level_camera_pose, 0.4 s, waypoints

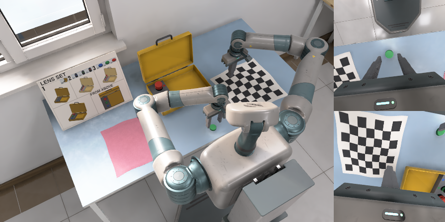R 311 1304 1067, 0 100 0, -88 0 -48, 0. L 204 1377 805, 0 100 0, -88 0 -48, 60. Base. Camera 1432, -2 84 54, 100 3 0
R578826517500600500412500452000 L551844451500600500412500452060 B500500500

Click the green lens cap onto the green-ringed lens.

L551854451500600500412500452060
